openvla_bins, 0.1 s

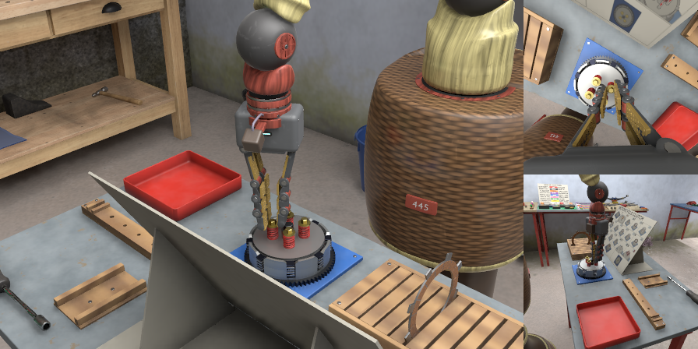R 17 61 967, 4 87 49, -97 -9 23, 14. Camera 620, -3 -87 -49

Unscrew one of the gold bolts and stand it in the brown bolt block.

128 128 128 128 129 128 15
